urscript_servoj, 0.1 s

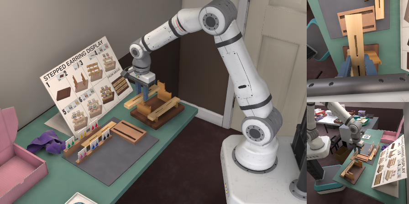R joints 33 25 105 0 50 -84, 490 -275 163, 0 1 -100, 77 -64 0, 29. Torso joints 482. Base. Camera 387 1021 1111, 4 -80 -60, -100 -4 -1
servoj([0.5705, 0.4408, 1.8352, 0.0076, 0.8683, -1.4576])
rq_move(188)
set_torso([0.482])
set_base([0.000, 0.000, 0.0000])

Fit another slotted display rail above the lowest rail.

servoj([0.6738, 0.4513, 1.8350, 0.0000, 0.8582, -1.5555])
rq_move(255)
set_base([0.000, 0.000, 0.0001])
